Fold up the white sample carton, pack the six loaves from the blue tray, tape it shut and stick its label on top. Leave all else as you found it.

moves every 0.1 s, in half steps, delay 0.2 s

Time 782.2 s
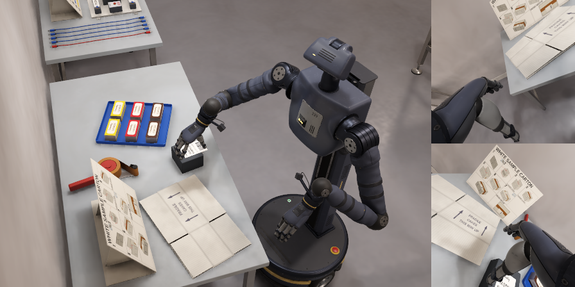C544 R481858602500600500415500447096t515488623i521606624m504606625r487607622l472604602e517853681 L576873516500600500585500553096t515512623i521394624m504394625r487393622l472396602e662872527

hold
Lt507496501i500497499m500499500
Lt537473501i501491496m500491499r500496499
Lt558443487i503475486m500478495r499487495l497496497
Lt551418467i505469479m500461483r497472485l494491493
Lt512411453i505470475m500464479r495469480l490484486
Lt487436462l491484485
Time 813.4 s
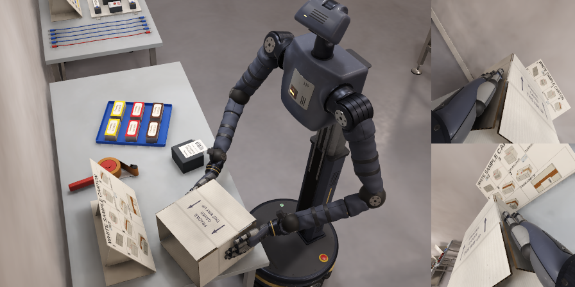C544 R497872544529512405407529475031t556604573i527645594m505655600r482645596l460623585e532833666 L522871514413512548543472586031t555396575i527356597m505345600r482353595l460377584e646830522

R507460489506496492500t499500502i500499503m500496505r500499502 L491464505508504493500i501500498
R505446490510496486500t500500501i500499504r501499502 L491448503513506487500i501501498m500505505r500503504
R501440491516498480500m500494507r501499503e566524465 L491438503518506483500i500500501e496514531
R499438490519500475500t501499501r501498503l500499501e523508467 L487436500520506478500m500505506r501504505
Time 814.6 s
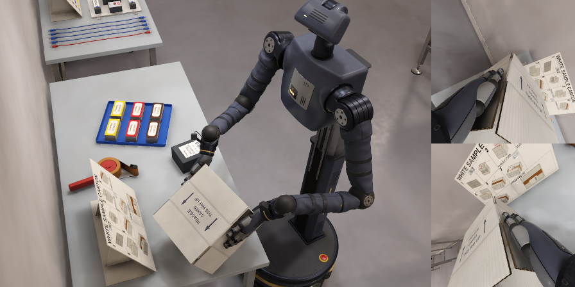C544 R494847542532529410427568496031t556604575i527644596m504655600r482646596l460622585e536836655 L517847510424529558526432568031t555396574i527356596m504346601r482355597l460378585e636833522

R497478491516502467500t499500500m500493508r501499502l500501500e448468471 L478476503524510473500
R499482490516502467500i499497503e448464471 L479482501524510473500r501505506
R497486491516502465500r501497503e456466471 L477488501524510473500m501506506
R497492491516502465500m501492508e462468471 L476494504524510473500
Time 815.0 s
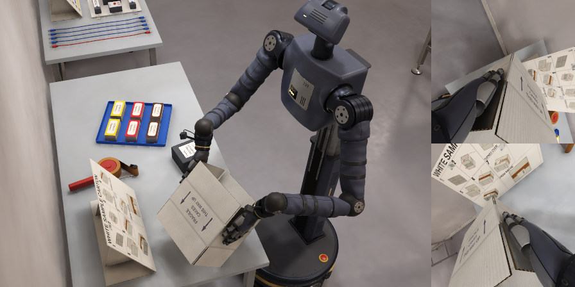C544 R492842542535535413444582511030t556604574i527644597m504654601r482646597l460623585e523829650 L514841509434536566512418556030t555396574i527356597m505346602r483355597l460378585e623829512

R495498491514502466500r501497503l500501499e463466472 L474500505524510471500r501504505
R495504491514504466500i499498502m500493507r500499501e471470470 L474506505524508471500m500507507
R492510490513504464500r500499500 L474510505524508473500
R494516487513504464500l500501499 L474518505524506473500
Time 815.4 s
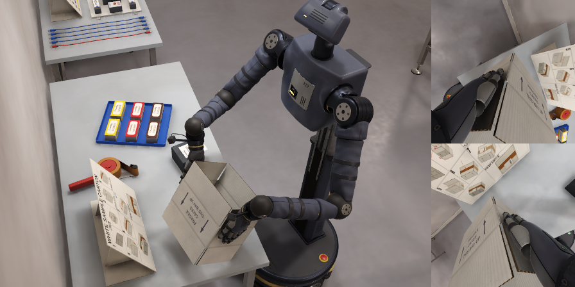C544 R490841542539539417461589524029t555604574i527643597m505653602r483644599l460623585e514822645 L511840508444539573497411545030t555396574i527356597m505346601r483355597l460378585e609823505

R491524486511502465500m500494506r500499499 L473526503524504471500i499501501r501506506
R490534484512502466500i499499502r500500499 L473534503522504471500m500507508
R490540484511502469500r500500498 L475542502521502476500r500505505
R490542484507502472500m500494506r500501497 L478544503520500478500
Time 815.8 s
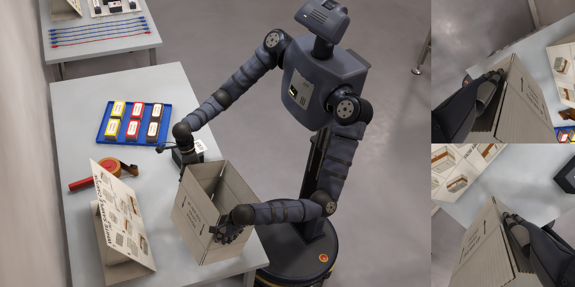C544 R487845542547540421487591539029t555604574i527643597m504653603r483644599l460624584e510816637 L506845506458540581474409532030t555396574i527357597m505346601r483355597l460378585e594817503

R495532487505502477500i499498502m500494506r500502496 L483536506516500484500
R500520487501504485500r500502495 L487522506509500490500
R505510490i500498501r500503494 L492512509508498497500
R506502492496502495500i500499501r500503494
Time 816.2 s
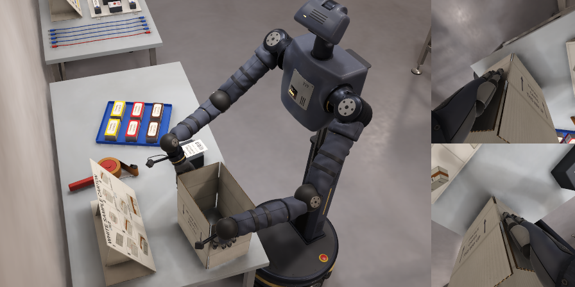C544 R484853541553538425504588548030t555604574i527644596m504653602r483645598l460625583e509810627 L503853505467538586459412523030t555396574i527356597m504346601r482355597l460378585e582811505

Ri500497503r500500499 Lm500507507
Rm500493508r500498503
R504500494t499500500r500496506 L494500506
R499496504493502498500t501500500 L501496497503498503500
